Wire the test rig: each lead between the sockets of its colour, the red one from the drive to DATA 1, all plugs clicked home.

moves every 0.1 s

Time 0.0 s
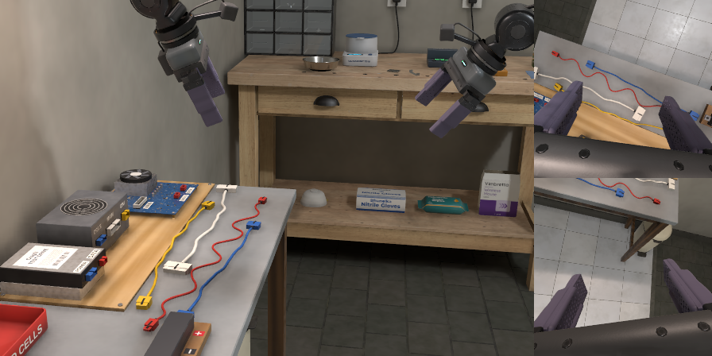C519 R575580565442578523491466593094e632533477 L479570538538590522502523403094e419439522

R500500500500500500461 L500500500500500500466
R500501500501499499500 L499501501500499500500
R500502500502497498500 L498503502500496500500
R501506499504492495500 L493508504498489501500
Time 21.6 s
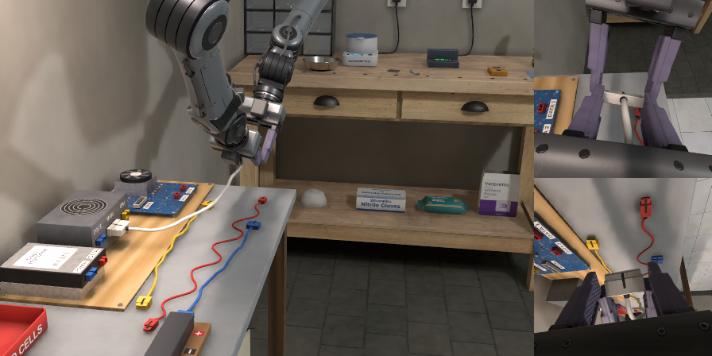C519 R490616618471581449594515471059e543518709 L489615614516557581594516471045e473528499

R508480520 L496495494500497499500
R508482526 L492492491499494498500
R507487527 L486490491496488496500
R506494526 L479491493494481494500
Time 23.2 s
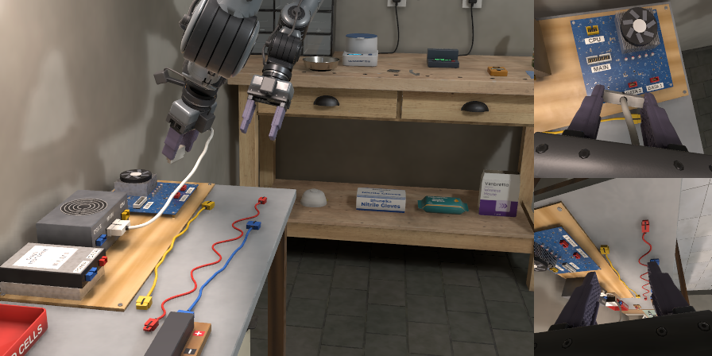C519 R495608634471581449594515471059e551505718 L451610604463589526547494588045e485536504

L478510496492475493500
L480515497494480494500
L481521499496487496500
L482526501498493498500
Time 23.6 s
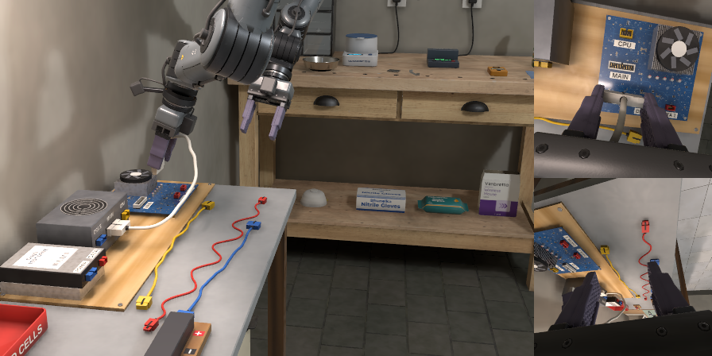C519 R495608634471581449594515471059e551505718 L442617603466594507518499598045e489541517

L483526502
L486524502
L490518501
L494509501
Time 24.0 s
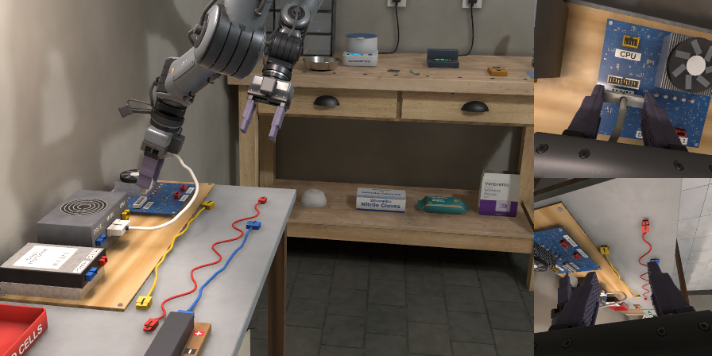C519 R495608634471581449594515471059e551505718 L436627603467594506516500599045e486540524

L497504501
hold
hold
hold
hold
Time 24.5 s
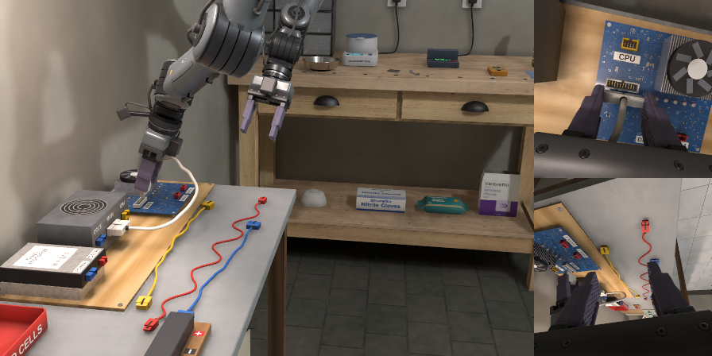C519 R495608634471581449594515471059e551505718 L435628604466594506516500599045e486540524

L496502500499500500500
L493505501
L492505502500500499500
L495505501e502501506
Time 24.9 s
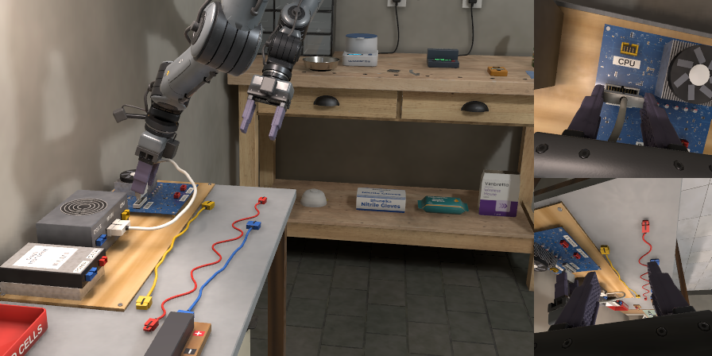C519 R495608634471581449594515471059e551505718 L433630604467594505516500599045e485539527

L497505500500500500500
L500506500
L500505500
L500505500
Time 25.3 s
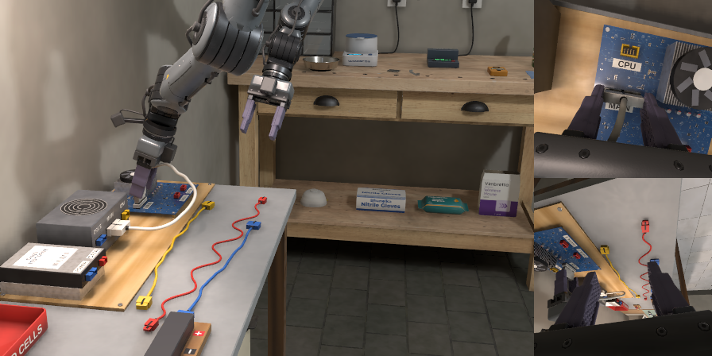C519 R495608634471581449594515471059e551505718 L432632604467594505516500599045e485540528

L501506499
L502508498
L503512496499500499500
L505516494
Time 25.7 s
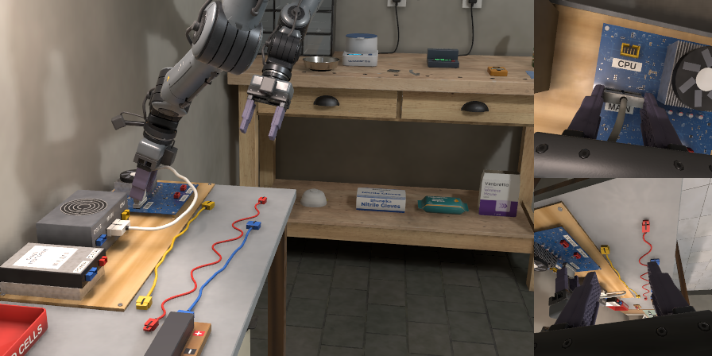C519 R495608634471581449594516471059e551505718 L432634604466594505516500599045e485539529

L507517493498501498500
L508519491
L509520491
L508519491
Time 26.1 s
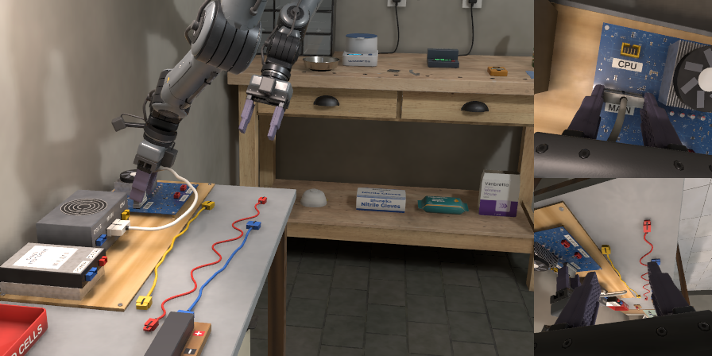C519 R494608634471581449594516471059e550505718 L432634604466594505516500599046e485539529

L506512494
L503506497499500498500
L501502499
L500499500500500499500
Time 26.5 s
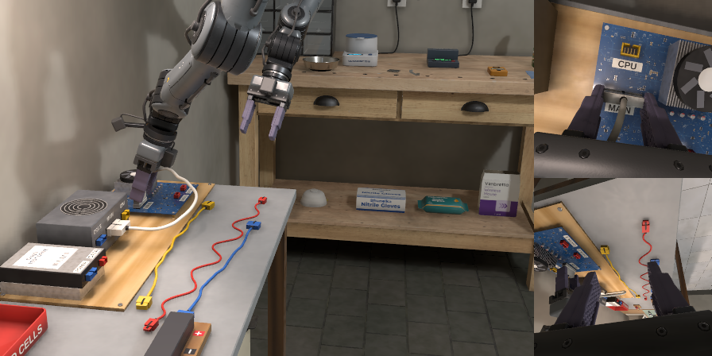C519 R495608634471581449594515471059e551505718 L432634604467594505516500599045e485540529

hold
hold
L500499500500500500512
hold
hold
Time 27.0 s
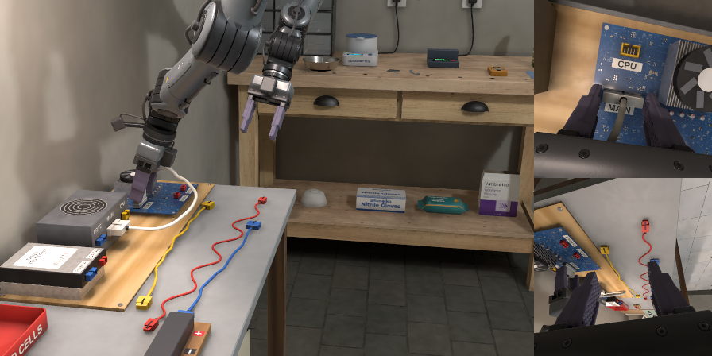C519 R495608634471581449594515471059e551505718 L432634604467594505516500599057e485539530

hold
R500500500500500500471 L501500499
L501498499
L503493499
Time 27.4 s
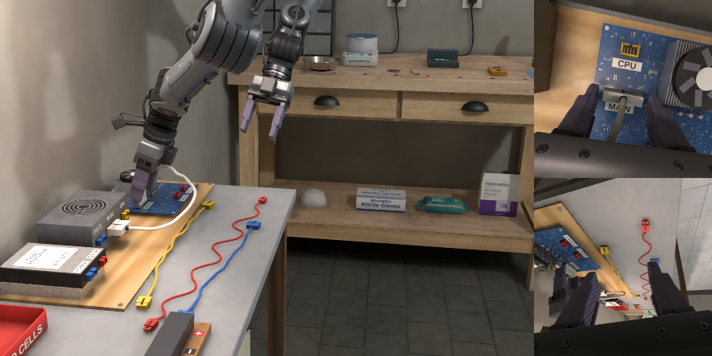C519 R495608634471581449594515471059e551505718 L432633604467594505516500599057e485539529

L507482499
L511470498500500500472
L513460497500499500500
L516455494500498500500
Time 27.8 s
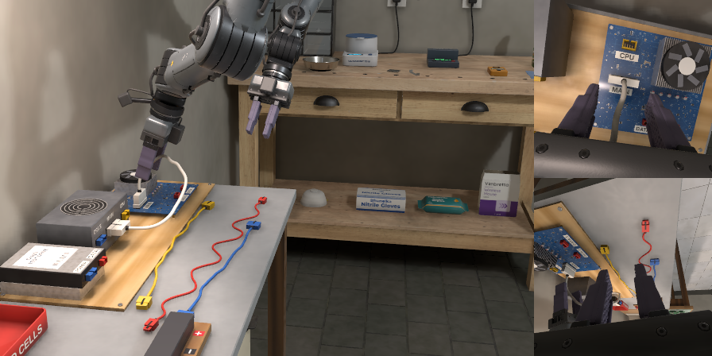C519 R495608634471581449594515471030e551505718 L437618603467594505515500599057e487540521

L515459484499493500500
L513468471499487501500
R500501499 L510481454498479502500
R499502498501500500500 L508492440498471502500
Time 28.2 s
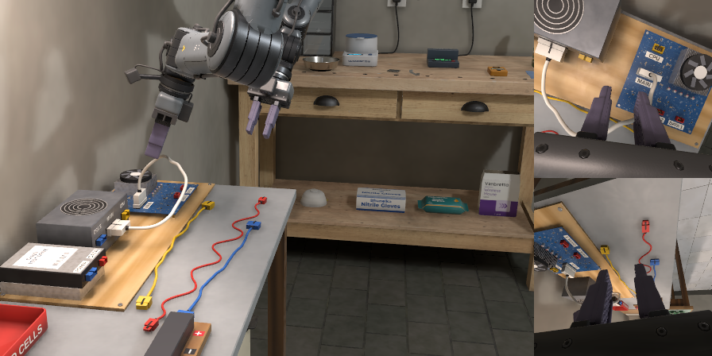C519 R495608634471581449594516471030e550505718 L443606587465593495491502600029e493541509

R494504494504501498500 L507498432498467502500
R488507488507502496500 L506500430498466503500
R479513480512503493500 L506503429497466503500
R472518474517504489500 L506507431497467502500
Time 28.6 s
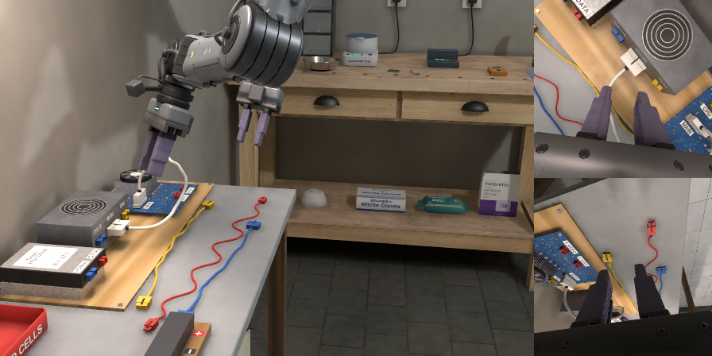C519 R488613628477590462595512469030e543512713 L446607557469592475442503582029e499537492

R467520469520505488500e440538452 L507514434498470502500
R466521468521506488500e435537438 L508521436498472502500
R467520469522506488500 L508526438498474502500
R469519472522505488500 L508528442498475502500
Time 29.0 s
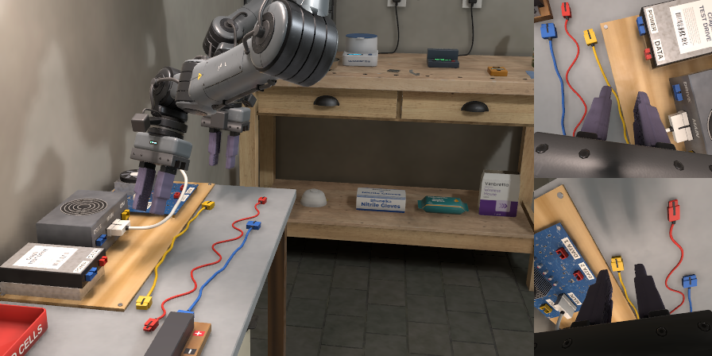C519 R474622614492599494593505464030e517528688 L450616529480590462414503550029e510535483

R476518479520505488500 L506528448498477502500
R485518487519505488500 L506528456498479502500e519505508
R492517495518505489500 L506526465498480502500
R498515500516504491500 L504524473499482502500
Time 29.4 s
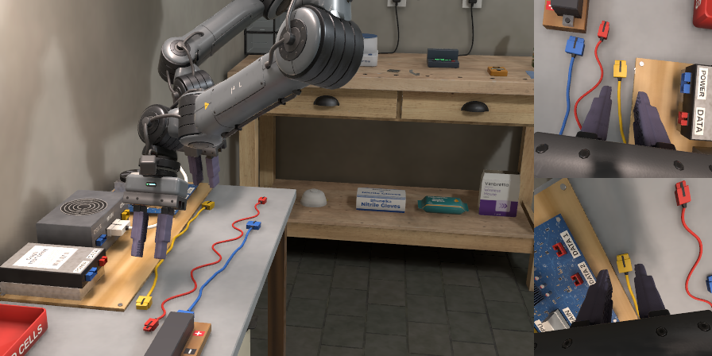C519 R468630609509597521591501458030e501531654 L452628510492589454402501520029e518537486

R502512504513503493500 L501518482499486501500
R503507504508502496500 L502511492499492500500
R502503503504501498500 L500505498
R500501502501500499500 L499502500500499501500
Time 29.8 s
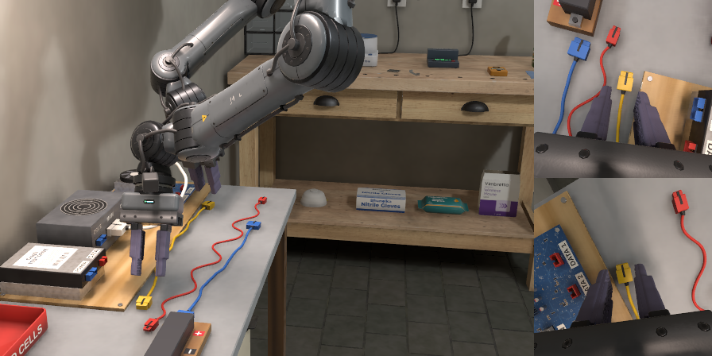C519 R469632610515594531590500456030e498529640 L453633506496588453400500509029e519539490

hold
hold
hold
R501504501500499500500 L500502497500501500500
R501508502500498500500 L499506493
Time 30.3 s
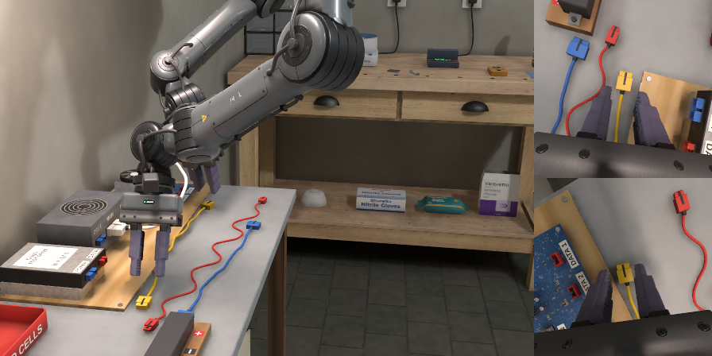C519 R468633611515594531590500457030e498529640 L452633506495588453400500509029e519539490

R502514504500497500500 L499513489500501500500
R502518506500496501500 L498517488500502500500
R502515505 L498514491
R502509503 L500508495500500500500
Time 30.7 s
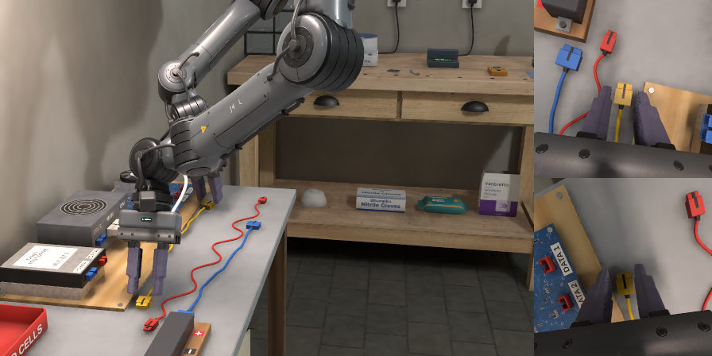C519 R469639613513594532592500461030e499529639 L452639501495588453401500511029e519540491

R504504499 L501503498
R507502498 L504501499
R505502498 L504502500
R502504499 L501502500
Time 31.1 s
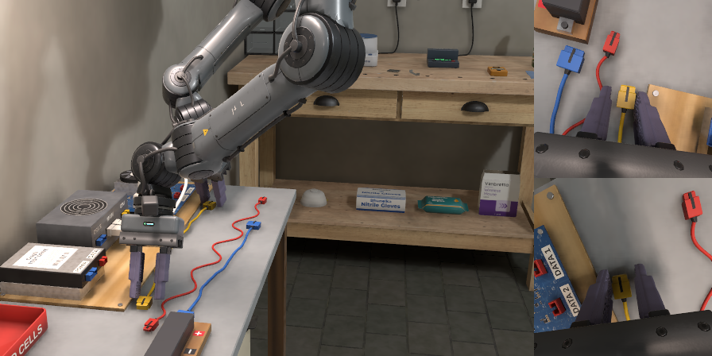C519 R471641612513594532592501461030e500530639 L453640501495588453401500511030e520540491

L499502500
R500502500499500500470 L500501500500500500470
hold
R500500500
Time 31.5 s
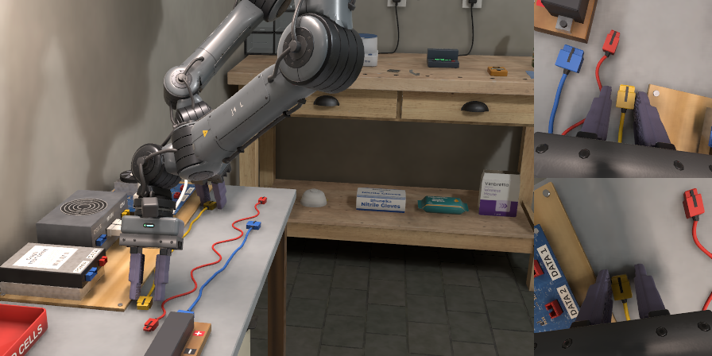C519 R471642612513594531592500461030e500530639 L453641501495588453401500511029e520540492

hold
hold
hold
hold
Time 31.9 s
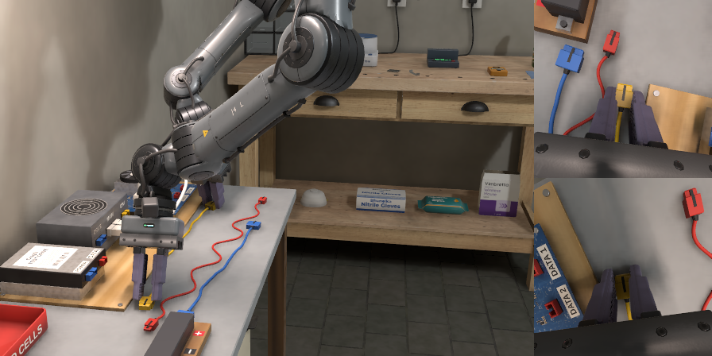C519 R471642612513594531592500461020e500530639 L453641501495588453401500511019e520540492

R500497500 L500498500
R500493500 L500493500
R501485501499499500500 L500484501500501500500
R502478502497499501500 L499477504500503500500
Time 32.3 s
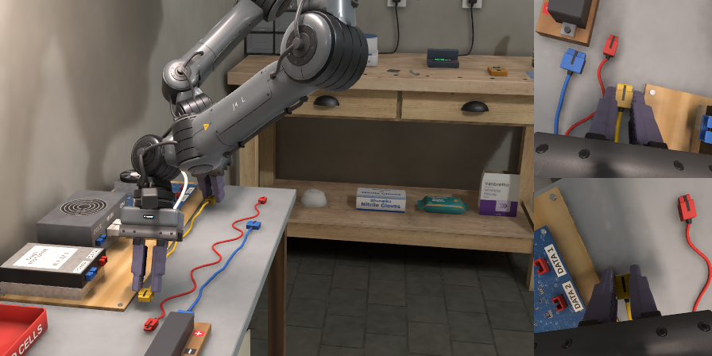C519 R472637612512595530592500462020e500531642 L453636501494588453401500512019e521539489

R506479507493499504500 L498476513500510500500
R511482510489498506500 L496479524500516500500
R516486514485497508500 L496484535500523500500
R518488515480496511500 L494487544500530500500
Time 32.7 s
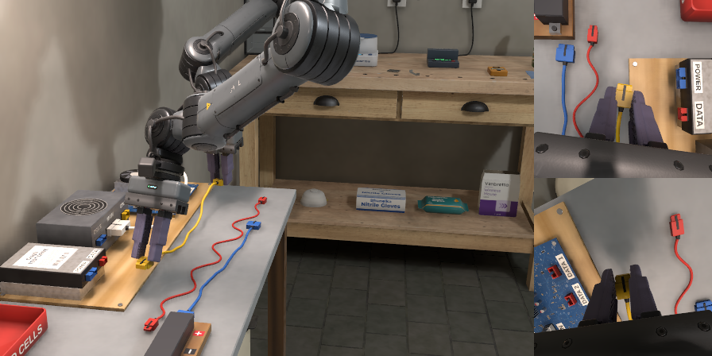C519 R476629617501599511593503465020e508532666 L451627513480588457409500540019e517535482

R521489516478496512500 L494489549500534499500
R523488516477496512500 L495491551500534499500
R522488514476495512500 L495493550501534500500e469494500
R521487515477495512500 L496495550501535500500e472496505
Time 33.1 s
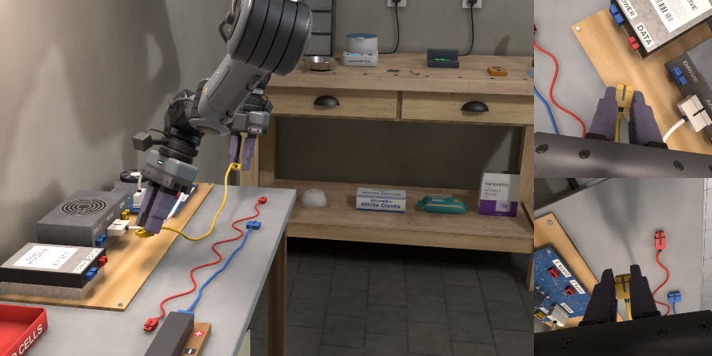C519 R486624623484596477595508469020e526524699 L448623535462588472441500581019e502530479

R520487515478496512500 L497498551500535499500
R518487515479496512500 L496500551500534500500
R514489512483497510500e527480521 L496503551501533500500
R509493508489498507500 L496505549500533500500
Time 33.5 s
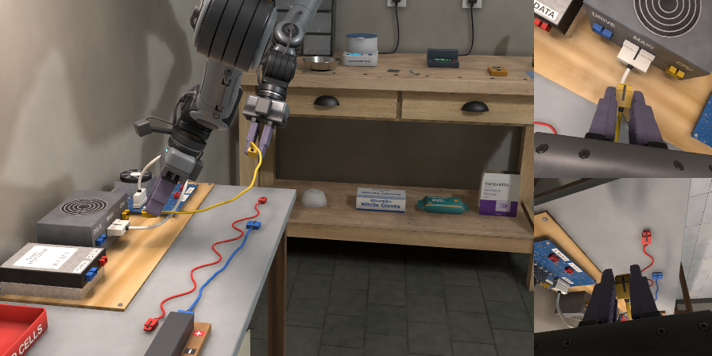C519 R493619629472583452594514471020e541513713 L446624558453588495490500599019e490530484

R505497503494499504500 L493508541500527500500
R502499502 L490513530501520499500
L488515519501512499500
L485514509
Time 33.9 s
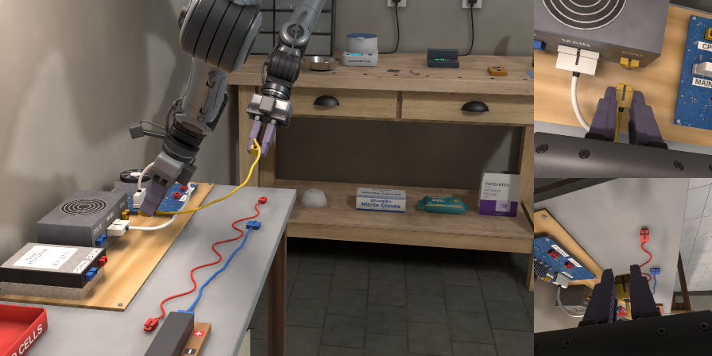C519 R494618630471581449594516471020e544511714 L441629570454588508516500599019e485531491

L489510503500501500500
L494504501
L497501500
hold
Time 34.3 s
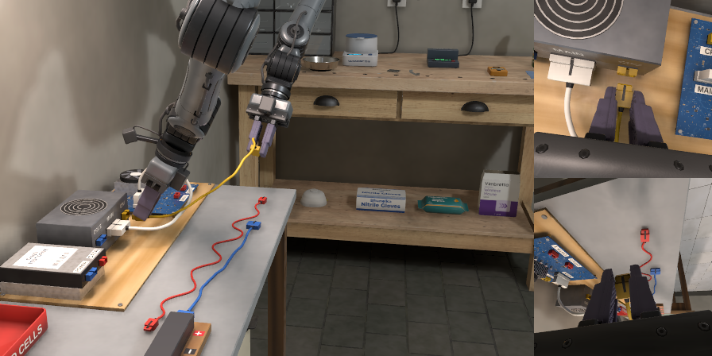C519 R494618630471581449594515471020e544511714 L439631570454588508516500599019e485532494

L500500500
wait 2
L498500500
L496500500
L495499501
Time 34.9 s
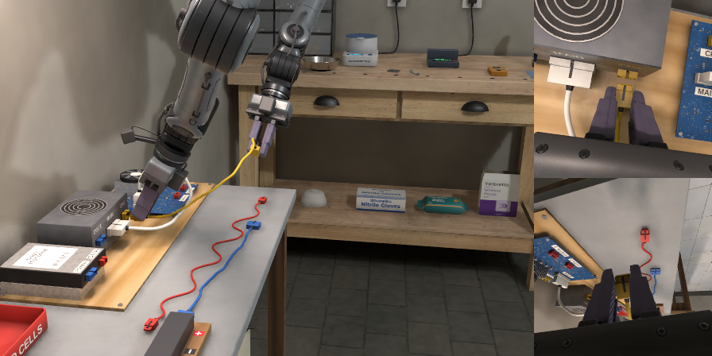C519 R494618630471581449594515471020e544511714 L438631570454588508516500599019e484532494

L495499501
L495500501
L495500501
L494499501
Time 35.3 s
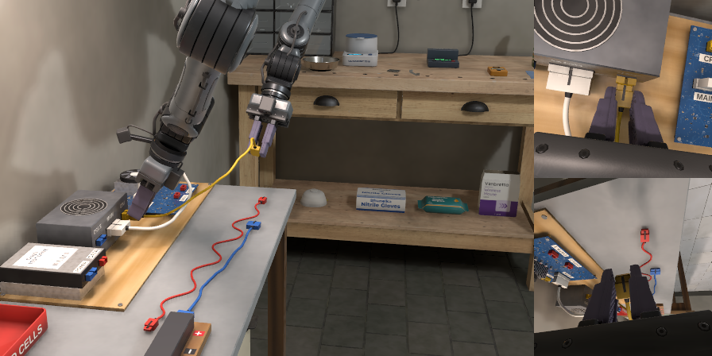C519 R494618630471581449594515471020e544511714 L436631571454588508516500599019e484532495

L490499502500500501500
L484497503501499502500
L477495503501498503500
L471493504502498505500
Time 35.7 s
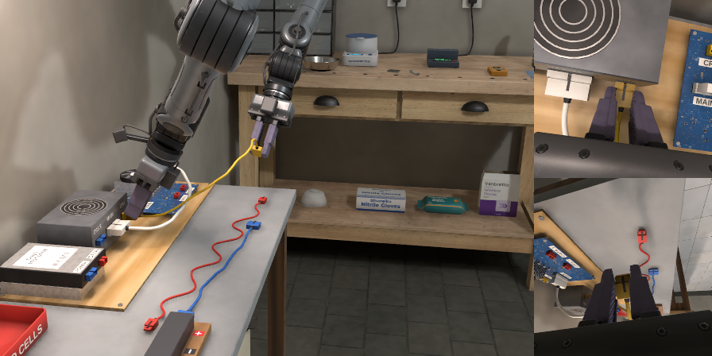C519 R495618630471581449594515471020e544511714 L434631571455589507516500599019e483532496

L468492504502498506500
L468491504
hold
L479494503502498505500
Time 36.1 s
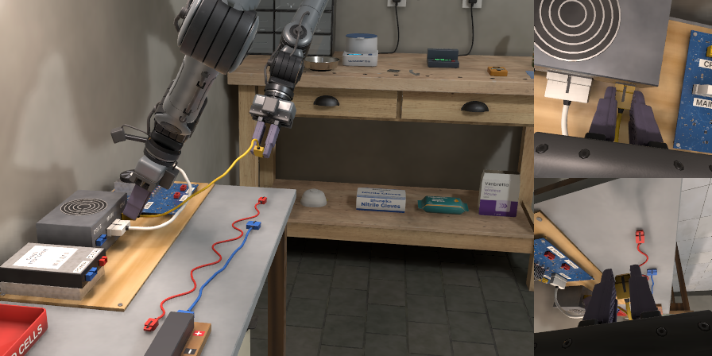C519 R496619629471581449594515471020e544511714 L434631571455589507516500599019e483532496

L491497501501499503500
L499499500501500502500
L504500500500501501500
L505501500
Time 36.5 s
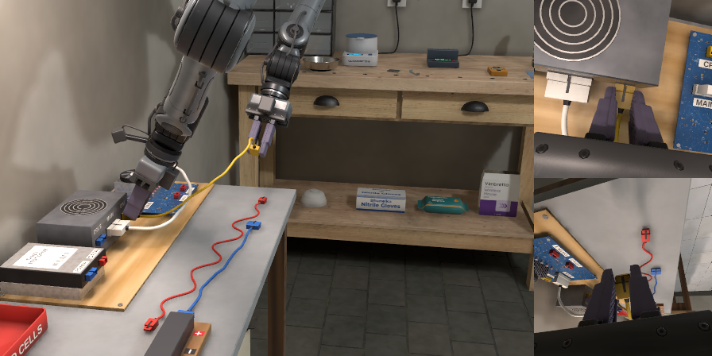C519 R494618630471581449594516470020e544511714 L434631571454589507516500599019e483532495

L505501500
hold
hold
L501500500500500500500
hold
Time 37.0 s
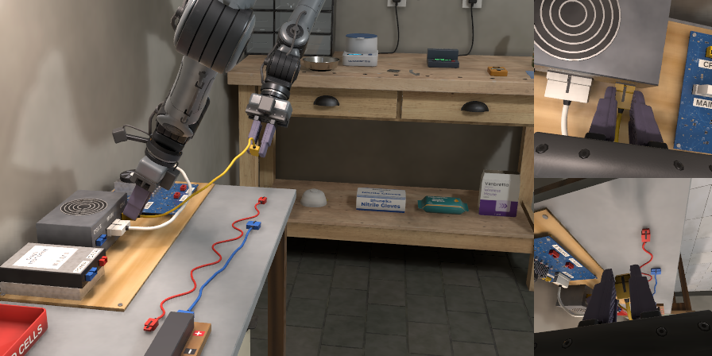C519 R494618630471581449594516471020e544511714 L434631571454588507516500599019e483532496

hold
hold
L502500500500500500512
hold
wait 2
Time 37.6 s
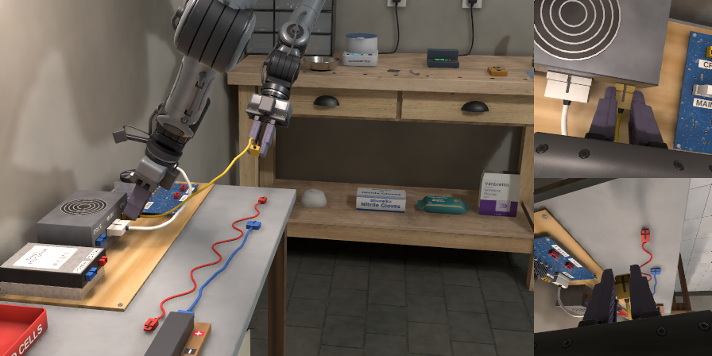C519 R494618630471581449594516471020e544511714 L434631571453588507516500599019e483532496

hold
L500500499
L500500499
L503498499
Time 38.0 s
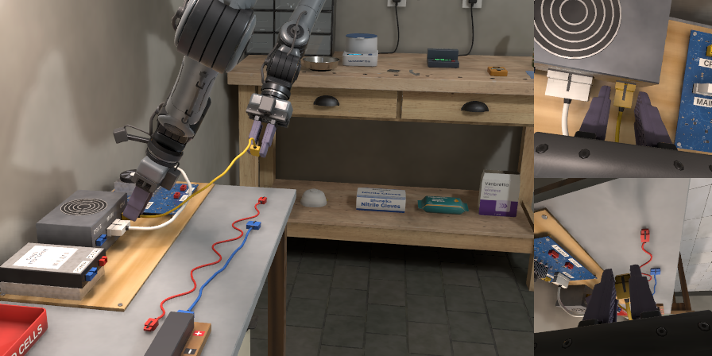C519 R494618630471581449594516471020e544511714 L434631571454588507516500599031e483532495

L508494499500501499540
L511485499500501499540
L514476499500501500540
L519469502501504501534
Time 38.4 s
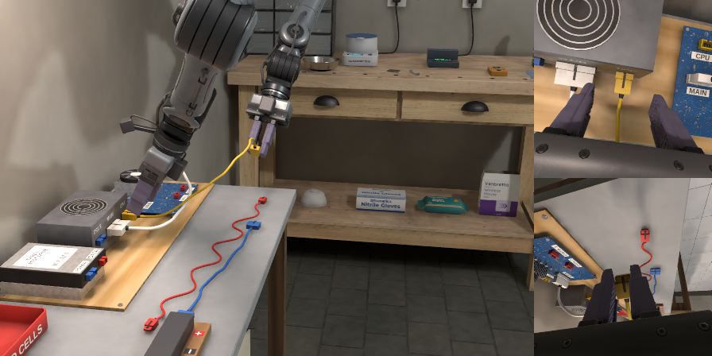C519 R494618630471581449594515471020e544511714 L439625571454589508517500598074e484530490

L522466507502509503500
L523468515503516504500
L525473522504522505500
L526476527506525506500
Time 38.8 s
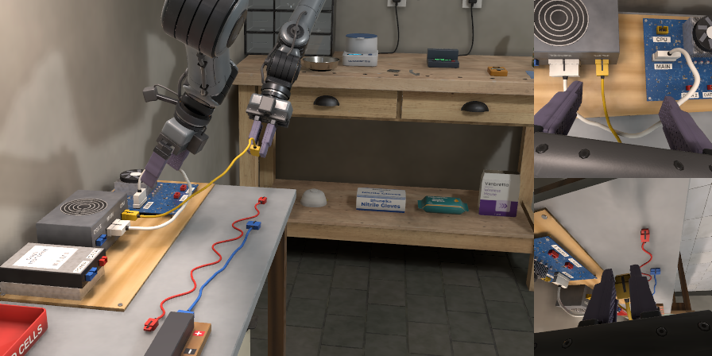C519 R494618630471581449594515471020e544511714 L450611577453585523539498592094e480524483

L526478530507527507500
L527479530506528507500
L528480530506529507500
L528484530507529507500
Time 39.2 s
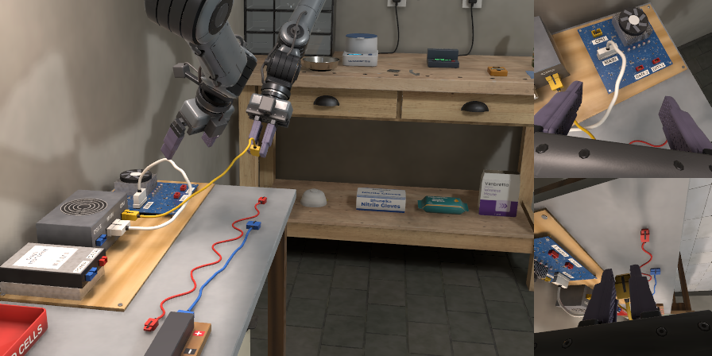C519 R494618630471581449594515471020e544511714 L462602590460577549574496567094e476520482

L528488529507528507500
L529495529507528507500
L530501529506528507500
L530504528506528507500
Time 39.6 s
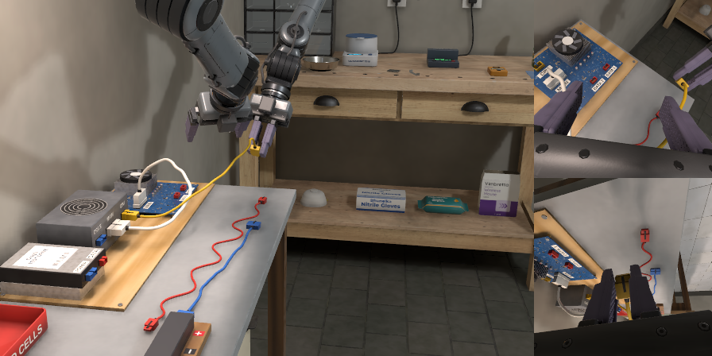C519 R494618630471581449594515471020e544511714 L474599603478568570596501529094e472520486

L529506527506528506500
L530507526506528506500
L528506525506527506500
L525505520505522505500
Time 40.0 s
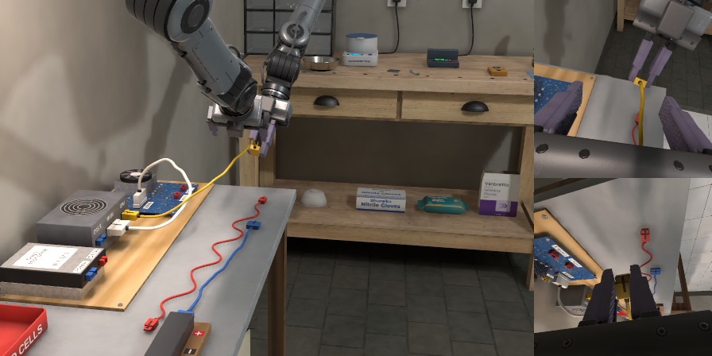C519 R494618630471581449594515471020e544511714 L487602615504560580599510487094e467521496

L518504515504517504500
L511503508502511502500
L505501504501505501500
L502500501
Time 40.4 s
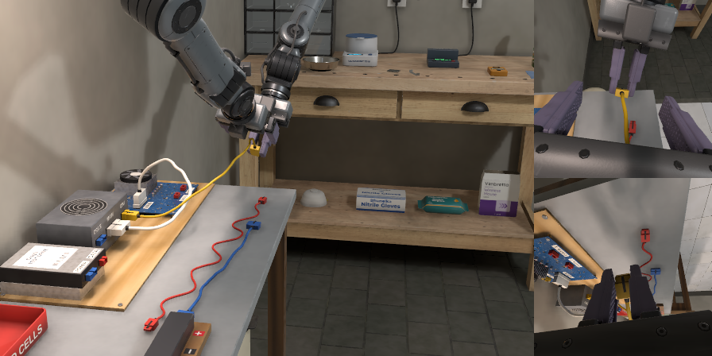C519 R494618630471581449594516471020e544511714 L493603619516557581594515471094e465522502

hold
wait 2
L500500500
L500501500
L500504501
